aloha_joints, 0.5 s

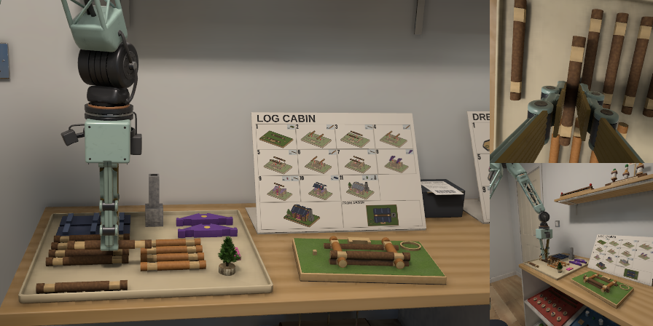R joints 25 23 130 2 28 64, 527 -229 894, 0 2 -100, 100 -2 0, 17. Torso joints 18. Base. Camera -664 -278 1355, 95 -17 -25, -17 -98 3
[0.441, 0.396, 2.263, 0.029, 0.489, 1.126, 0.10, 0.018, 0.000, 0.000, 0.000]

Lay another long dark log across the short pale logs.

[0.604, 0.470, 2.081, 0.001, 0.588, 1.023, 0.06, 0.018, 0.000, 0.000, 0.000]
